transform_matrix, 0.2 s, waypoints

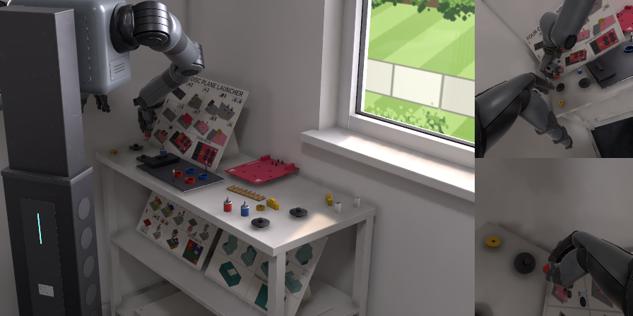R 642 88 72, 6 1 -100, 67 74 5, 17, tips 17 29 123, 25 63 124, 6 62 125, -13 41 57. L 420 180 194, -1 0 -100, -94 34 0, 96, tips 17 13 122, 29 -106 123, 6 -107 125, -18 -107 121. Base. Camera -1543 -1035 849, 89 31 -34, 33 -94 0
right matrix: -0.736 0.675 0.063 0.642 0.676 0.736 0.012 0.088 -0.038 0.051 -0.998 0.072; gripper: 0.017; thumb: 0.017 0.029 0.123; index: 0.025 0.063 0.124; middle: 0.006 0.062 0.125; ring: -0.013 0.041 0.057
left matrix: -0.341 -0.940 -0.005 0.420 -0.940 0.341 -0.003 0.180 0.004 0.004 -1.000 0.194; gripper: 0.096; thumb: 0.017 0.013 0.122; index: 0.029 -0.106 0.123; middle: 0.006 -0.107 0.125; ring: -0.018 -0.107 0.121
base: 0.000 0.000 0.000

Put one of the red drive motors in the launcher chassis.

right matrix: -0.648 0.759 0.061 0.614 0.761 0.648 0.012 0.064 -0.030 0.054 -0.998 0.104; gripper: 0.002; thumb: 0.018 0.039 0.120; index: 0.025 0.059 0.123; middle: 0.006 0.057 0.123; ring: -0.013 0.043 0.056
left matrix: -0.341 -0.940 -0.005 0.419 -0.940 0.341 -0.001 0.180 0.003 0.004 -1.000 0.194
